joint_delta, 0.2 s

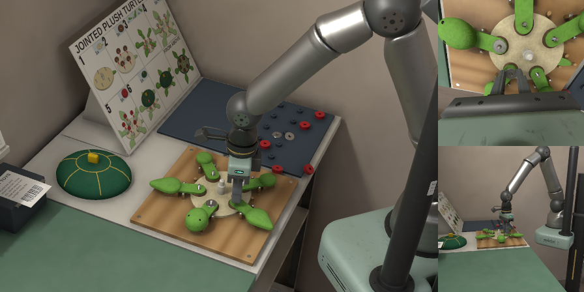R joints -59 21 -4 123 2 36 -9, 267 342 42, 0 0 -100, 89 -45 0, 22. Torso joints 453. Base. Camera -821 904 1104, 72 -34 -61, -38 -92 6

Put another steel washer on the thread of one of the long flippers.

R501504501502500493500478 B500500500
